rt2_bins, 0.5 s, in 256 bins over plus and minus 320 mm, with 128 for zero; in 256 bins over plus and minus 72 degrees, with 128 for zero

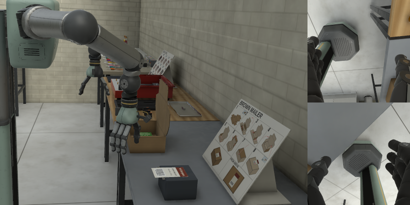R 412 -350 925, 1 1 -100, -64 -77 -1, 99, tips 0 -59 145, 23 58 147, 0 58 147, -23 57 147. L 305 391 952, 0 -9 -100, 98 -18 1, 126, tips 0 76 145, 23 -74 147, 0 -74 147, -23 -74 147. Base. Camera 252 -1653 1415, 18 95 -24, 98 -17 5

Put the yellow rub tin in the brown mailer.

0 109 74 123 127 128 161 53 128 128 128 128 128 128 128 128 128 128 128 128 128 128 128 128 128 128 0 128 128 128 128 128 128 128 128 128 128 128 128 128 128 128
